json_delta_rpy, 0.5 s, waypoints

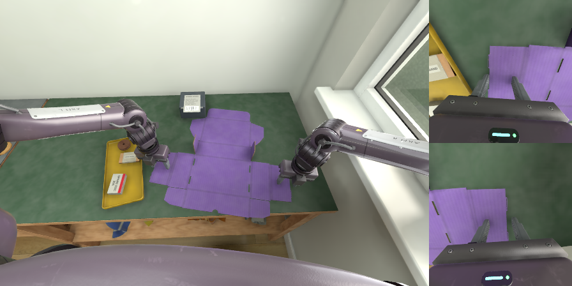R 441 -238 14, 0 5 -100, -3 -100 -5, 49. L 465 259 14, 1 -5 -100, -6 -100 5, 50. Base. Head 6 54. Camera 127 8 672, 58 6 -81, 10 -100 0

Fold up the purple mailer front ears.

{"right": {"position": {"x": 3.1, "y": -0.5, "z": -0.3}, "rotation": {"roll": 1.5, "pitch": 0.3, "yaw": 0.9}}, "left": {"position": {"x": -7.6, "y": -33.2, "z": 0.1}, "rotation": {"roll": -1.5, "pitch": 0.4, "yaw": 0.9}, "grip": 0.45}, "base": {"forward": 0.1, "left": 0.0, "turn_left": 0.0}}
